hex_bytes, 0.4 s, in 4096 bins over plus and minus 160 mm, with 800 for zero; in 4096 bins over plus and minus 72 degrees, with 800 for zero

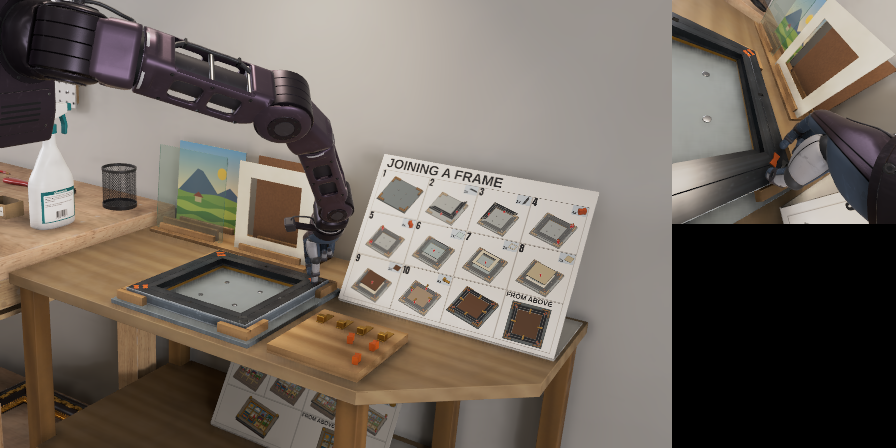R -14 551 1450, 0 100 0, -22 0 98, 18, tips 12 18 105, 13 60 105, 6 37 62, -9 35 53, -18 33 47. Base. Camera 585, 2 29 96, 100 -6 0

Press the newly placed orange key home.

7F276677B8B8802800C3D80080080080080080080080080080180180C7FB7FF80E800800800
